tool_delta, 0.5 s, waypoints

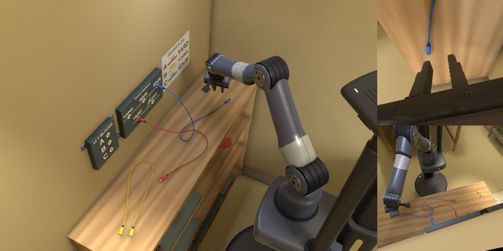R 143 1118 1292, 13 92 37, -94 0 35, 28. Base. Camera 1235, 0 73 69, 100 0 0

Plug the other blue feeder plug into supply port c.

R493466604510499525500 B500500500
